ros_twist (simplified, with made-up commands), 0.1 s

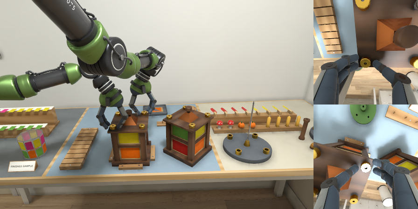R 586 -17 193, 5 -3 -100, 88 -47 6, 32, tips 0 -25 146, 12 24 146, -12 24 146. L 425 -1 192, -4 5 -100, 52 -85 -7, 32, tips 0 25 145, 12 -24 146, -12 -24 146. Base. Camera -34 -633 624, 69 60 -42, 64 -77 -4

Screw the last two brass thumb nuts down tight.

right_twist: {linear: {x: 0.000, y: 0.000, z: 0.000}, angular: {x: 0.00, y: 0.00, z: 0.00}}
right_gripper: {position: 0.032}
right_thumb: {thumb_x: 0.000, thumb_y: 0.000, thumb_z: 0.000}
right_index: {index_x: 0.000, index_y: 0.000, index_z: 0.000}
right_middle: {middle_x: 0.000, middle_y: 0.000, middle_z: 0.000}
left_twist: {linear: {x: 0.000, y: 0.000, z: 0.000}, angular: {x: 0.00, y: 0.00, z: 0.00}}
left_gripper: {position: 0.032}
left_thumb: {thumb_x: 0.000, thumb_y: 0.000, thumb_z: 0.000}
left_index: {index_x: 0.000, index_y: 0.000, index_z: 0.000}
left_middle: {middle_x: 0.000, middle_y: 0.000, middle_z: 0.000}
cmd_vel: {linear: {x: 0.000, y: 0.000}, angular: {z: 0.00}}
